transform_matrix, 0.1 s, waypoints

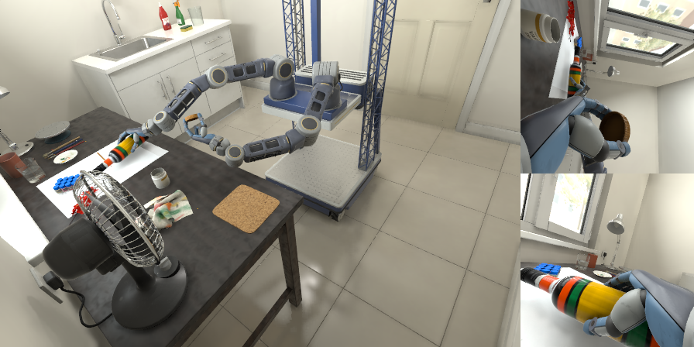R 1006 -432 810, 72 -16 -67, 22 -87 44, 57, tips 12 5 105, 17 74 106, 3 75 105, -10 75 102. L 842 -68 960, -27 -51 82, -55 78 30, 49, tips 14 -10 105, 20 -71 105, 6 -72 105, -8 -36 47. Camera 1367 811 1457, -53 -56 -64, -64 76 -14
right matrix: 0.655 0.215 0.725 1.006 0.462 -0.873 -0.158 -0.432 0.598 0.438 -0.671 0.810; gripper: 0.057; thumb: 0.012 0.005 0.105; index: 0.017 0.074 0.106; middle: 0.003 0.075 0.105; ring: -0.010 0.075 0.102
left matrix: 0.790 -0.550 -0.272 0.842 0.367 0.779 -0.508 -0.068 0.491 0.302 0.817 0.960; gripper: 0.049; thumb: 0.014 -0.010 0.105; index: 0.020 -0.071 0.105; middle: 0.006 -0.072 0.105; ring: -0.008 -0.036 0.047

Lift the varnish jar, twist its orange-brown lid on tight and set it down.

right matrix: 0.655 0.204 0.727 1.006 0.451 -0.878 -0.160 -0.432 0.606 0.433 -0.667 0.812; gripper: 0.042; thumb: 0.015 0.050 0.092; index: 0.017 0.047 0.102; middle: 0.004 0.060 0.103; ring: -0.009 0.068 0.102
left matrix: 0.788 -0.548 -0.279 0.842 0.366 0.783 -0.503 -0.074 0.495 0.295 0.818 0.960; gripper: 0.035; thumb: 0.017 -0.054 0.089; index: 0.018 -0.047 0.101; middle: 0.005 -0.049 0.099; ring: -0.008 -0.035 0.048
